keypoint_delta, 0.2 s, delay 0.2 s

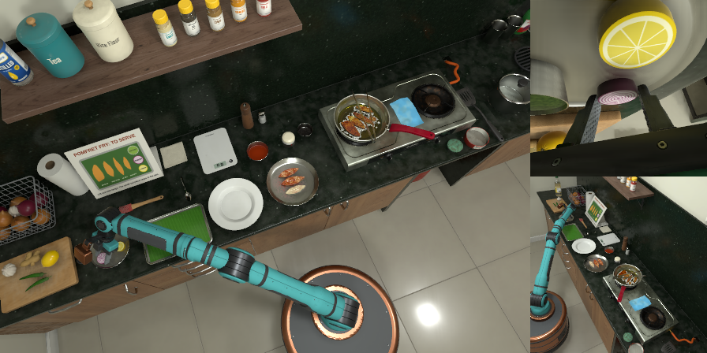R -792 1475 263, -40 74 -54, 81 0 -59, 48. Base. Camera 1498, -5 92 39, 100 6 0

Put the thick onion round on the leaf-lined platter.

R500485501505501497498500502 B500500500
